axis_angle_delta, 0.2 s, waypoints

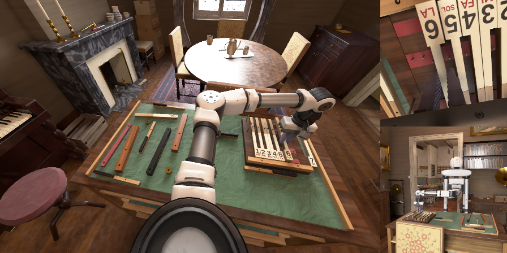R 616 -433 75, 1 -1 -100, 20 98 0, 12. Base. Head -1 47. Camera 249 -1 576, 68 -1 -74, -2 -100 0

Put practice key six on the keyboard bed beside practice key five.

position: -0.1 0.1 -1.2; gripper: 0.0
base: 0.0 0.0 0.0
head: 0.1 -0.1
